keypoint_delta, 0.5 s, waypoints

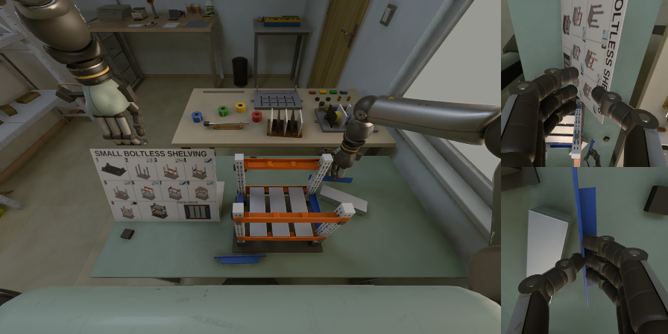R 358 598 423, -2 99 -11, 11 11 99, 0, tips 0 -8 143, 23 6 146, 0 6 146, -23 6 146. L -299 300 341, 0 100 1, 2 -1 100, 16, tips 0 18 145, 23 -16 146, 0 -16 147, -23 -16 146. Base. Head 0 52. Camera 1419, 0 79 62, 100 0 0

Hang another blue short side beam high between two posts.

R503397434519502514494499519t500531479i500481490m500482490r500481490 L500500500501500495501500504t500500500i500500499m500500500r500500500 B500500500
